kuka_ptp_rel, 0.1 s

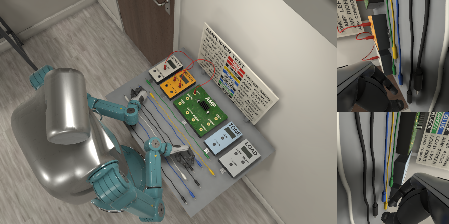R joints 14 29 -54 113 -41 -104 26, 379 -292 38, 1 -83 -56, 100 1 1, 6, tips 15 32 124, 15 62 125, 7 44 74. L joints 12 9 -54 103 -55 -106 20, 374 193 37, 0 83 -55, -100 -1 -1, 6, tips 15 -32 124, 16 -62 125, 7 -44 74. Torso joints 340. Base. Camera 156 -425 1348, 21 30 -93, 81 -58 0

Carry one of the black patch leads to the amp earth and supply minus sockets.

R: PTP_REL {A1 -0.01, A2 0.03, A3 -0.05, A4 -0.04, A5 -0.02, A6 -0.02, A7 -0.09}
R: GRIP(6.5)
L: PTP_REL {A1 -0.03, A2 0.05, A3 -0.11, A4 -0.29, A5 -0.14, A6 0.06, A7 0.08}
L: GRIP(5.5)
